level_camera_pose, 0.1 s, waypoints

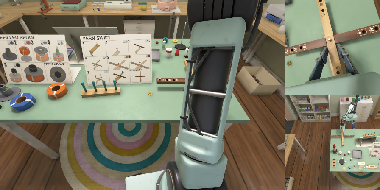R 319 518 569, -1 90 43, 100 0 1, 38. Base. Camera 597, 0 74 68, 100 0 0
R580630392499590543600500501038 B500500500

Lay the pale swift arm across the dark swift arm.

R579627392500590543600500499048
